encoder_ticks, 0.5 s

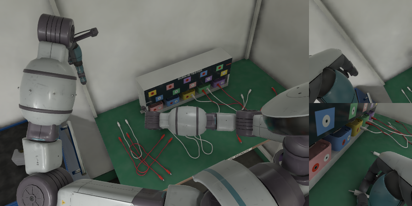R joints 58 6 -69 70 13 -107 146, 728 28 -2, 29 5 -96, 6 -100 -4, 0, tips 24 46 132, 27 70 135, 9 56 78. L joints 86 54 -35 101 64 -104 30, 687 376 605, 0 0 -100, -100 0 0, 84, tips 22 14 152, 22 -126 154, 8 -55 93. Torso joints 554. Base. Camera -124 405 1190, 64 -25 -73, -43 -90 -8
2707,2113,1258,2846,2192,829,3707,0,24,46,132,27,70,135,9,56,78,3025,2660,1652,3196,2780,867,2388,84,22,14,152,22,-126,154,8,-55,93,554,0,0,2048

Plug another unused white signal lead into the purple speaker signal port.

2709,2123,1266,2867,2194,817,3702,0,26,52,130,28,64,131,9,56,77,3025,2660,1652,3197,2780,866,2388,84,22,14,152,22,-130,153,8,-54,93,554,0,0,2048
